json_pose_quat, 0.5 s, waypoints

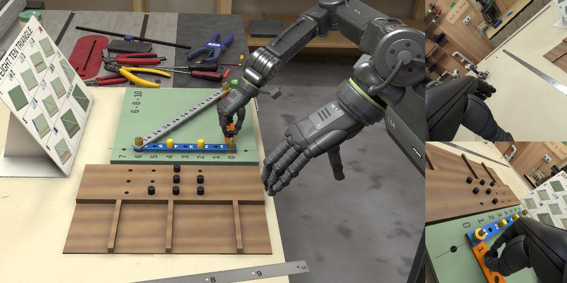R 421 -334 56, 0 0 -100, 96 28 0, 6, tips 13 26 104, 13 50 106, 5 38 53, -9 35 47, -18 35 43. L 471 319 393, 0 0 -100, -100 0 0, 81, tips 13 10 103, 18 -89 104, 3 -90 105, -11 -90 102, -24 -88 86. Base. Camera 710 879 829, -16 -82 -54, -98 17 3
{"right": {"position": [0.421, -0.334, 0.056], "rotation": [0.002, -0.598, -0.801, -0.001], "gripper": 0.006, "thumb": [0.013, 0.026, 0.104], "index": [0.013, 0.050, 0.106], "middle": [0.005, 0.038, 0.053], "ring": [-0.009, 0.035, 0.047], "little": [-0.018, 0.035, 0.043]}, "left": {"position": [0.471, 0.319, 0.393], "rotation": [0.001, 0.707, -0.707, 0.000], "gripper": 0.081, "thumb": [0.013, 0.010, 0.103], "index": [0.018, -0.089, 0.104], "middle": [0.003, -0.090, 0.105], "ring": [-0.011, -0.090, 0.102], "little": [-0.024, -0.088, 0.086]}, "base": [0.000, 0.000, 0.000]}

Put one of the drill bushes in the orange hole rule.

{"right": {"position": [0.420, -0.334, 0.044], "gripper": 0.000, "thumb": [0.014, 0.039, 0.100], "index": [0.015, 0.037, 0.101]}}
